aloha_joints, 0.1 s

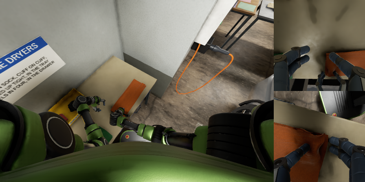R joints -67 8 69 -43 -75 -87, 314 140 837, 3 -1 -100, -97 26 -3, 42, tips 0 -29 145, 12 30 146, -12 29 146. L joints 34 -11 103 41 -86 110, 373 321 917, -8 -13 -99, 79 -62 2, 42, tips 0 30 146, 12 -29 146, -12 -29 146. Torso joints 798. Base. Head 0 63. Camera 95 2 1784, 45 0 -89, 0 -100 0
[0.593, -0.198, 1.795, 0.722, -1.495, 1.920, 0.33, 0.000, 0.030, 0.146, 0.012, -0.029, 0.146, -0.012, -0.029, 0.146, -1.176, 0.132, 1.207, -0.753, -1.310, -1.510, 0.33, 0.000, -0.029, 0.145, 0.012, 0.030, 0.146, -0.012, 0.029, 0.146, 0.798, 0.000, 0.000, 0.000, 0.000, 1.100]

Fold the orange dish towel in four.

[0.592, -0.197, 1.795, 0.722, -1.496, 1.921, 0.33, 0.000, 0.030, 0.145, 0.012, -0.029, 0.146, -0.012, -0.029, 0.146, -1.178, 0.137, 1.192, -0.773, -1.309, -1.500, 0.28, 0.000, -0.025, 0.145, 0.012, 0.026, 0.146, -0.012, 0.025, 0.146, 0.798, 0.000, 0.000, 0.000, 0.001, 1.099]
